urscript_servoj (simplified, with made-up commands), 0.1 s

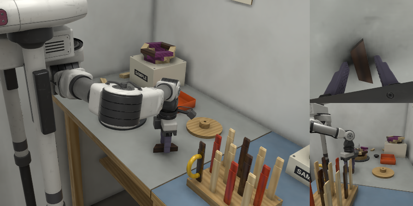R joints 97 101 -103 135 -91 74 64, 526 -178 883, 0 0 -100, -45 -89 0, 50. Torso joints 668. Base. Camera -135 -939 1587, 55 69 -47, 80 -60 5
servoj([1.6995, 1.7616, -1.7894, 2.3625, -1.5947, 1.2845, 1.1106])
rq_move(139)
set_torso([0.668])
set_base([0.000, 0.000, 0.0000])

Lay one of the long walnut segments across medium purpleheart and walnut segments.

servoj([1.6933, 1.7528, -1.8083, 2.3589, -1.6154, 1.2766, 1.1155])
